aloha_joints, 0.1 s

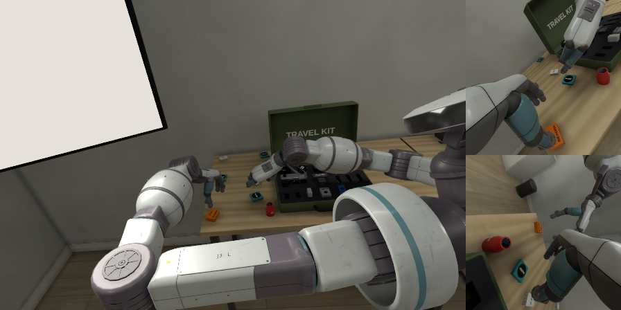R joints 99 7 -71 102 45 -64 -23, 679 320 909, 60 10 -79, -15 99 0, 48, tips 21 11 153, 21 105 155, 9 54 93. L joints 66 92 -37 108 101 -50 -17, 639 522 913, 1 -1 -100, -87 50 -2, 78, tips 21 -8 153, 34 -107 154, 9 -107 155. Torso joints 348. Base. Camera -223 477 1601, 86 -6 -51, -15 -98 -14
[1.151, 1.604, -0.637, 1.878, 1.768, -0.867, -0.304, 0.66, 0.021, -0.008, 0.153, 0.034, -0.107, 0.154, 0.009, -0.107, 0.155, 1.727, 0.117, -1.244, 1.777, 0.789, -1.111, -0.394, 0.41, 0.021, 0.011, 0.153, 0.021, 0.105, 0.155, 0.009, 0.054, 0.093, 0.348, 0.000, 0.000, 0.000]

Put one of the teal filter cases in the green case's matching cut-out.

[1.116, 1.629, -0.684, 1.843, 1.808, -0.797, -0.380, 0.66, 0.021, -0.008, 0.153, 0.034, -0.107, 0.154, 0.009, -0.107, 0.155, 1.690, 0.106, -1.287, 1.743, 0.737, -1.050, -0.392, 0.40, 0.021, 0.011, 0.153, 0.022, 0.105, 0.155, 0.009, 0.054, 0.093, 0.346, 0.000, 0.000, 0.000]
